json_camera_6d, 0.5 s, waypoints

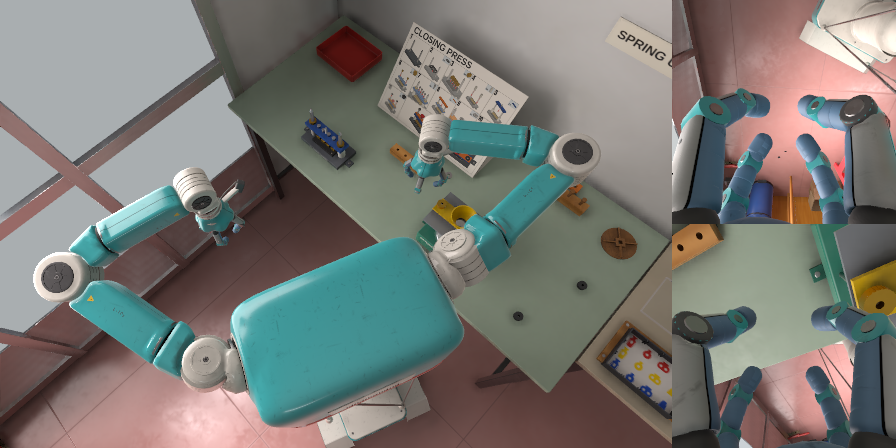R 241 -125 1196, 6 38 92, -43 84 -32, 57, tips 0 -35 123, 35 0 123, 0 35 123, -35 0 123. L -272 15 1072, 6 39 92, 100 -7 -3, 32, tips 0 23 123, 23 0 123, 0 -22 123, -23 0 123. Base. Camera 1258, -6 -39 -92
{"right": {"position": [0.241, -0.125, 1.196], "rotation": [0.902, 0.374, -0.214, -0.427, 0.845, -0.322], "gripper": 0.057, "thumb": [0.000, -0.035, 0.123], "index": [0.035, 0.000, 0.123], "middle": [0.000, 0.035, 0.123], "ring": [-0.035, 0.000, 0.123]}, "left": {"position": [-0.272, 0.015, 1.072], "rotation": [-0.052, -0.917, 0.395, 0.997, -0.070, -0.031], "gripper": 0.032, "thumb": [0.000, 0.023, 0.123], "index": [0.023, 0.000, 0.123], "middle": [0.000, -0.022, 0.123], "ring": [-0.023, 0.000, 0.123]}, "base": [0.000, 0.000, 0.000]}

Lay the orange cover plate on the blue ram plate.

{"right": {"position": [0.430, -0.166, 1.205], "rotation": [0.630, 0.702, -0.332, -0.774, 0.603, -0.195], "gripper": 0.057, "thumb": [0.000, -0.035, 0.123], "index": [0.035, 0.000, 0.123], "middle": [0.000, 0.035, 0.123], "ring": [-0.035, 0.000, 0.123]}, "left": {"position": [-0.272, 0.014, 1.072], "rotation": [-0.052, -0.917, 0.395, 0.997, -0.070, -0.031], "gripper": 0.031, "thumb": [0.000, 0.023, 0.124], "index": [0.023, 0.000, 0.123], "middle": [0.000, -0.022, 0.123], "ring": [-0.022, 0.000, 0.123]}, "base": [0.000, 0.000, 0.000]}
